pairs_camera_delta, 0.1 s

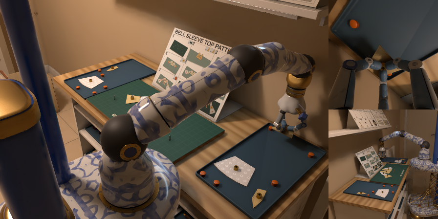R 442 72 1049, 1 84 54, -87 -26 42, 10, tips 0 -13 132, 11 6 132, -11 6 131. Base. Camera 693, 0 -83 -55

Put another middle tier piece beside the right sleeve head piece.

position x=-47 y=-8 z=-8 rotation rx=+0.1 ry=-3.8 rz=-1.9 grip=-10 thumb thumb_x=+0 thumb_y=+5 thumb_z=-3 index index_x=-7 index_y=-4 index_z=-5 middle middle_x=+7 middle_y=-4 middle_z=-5
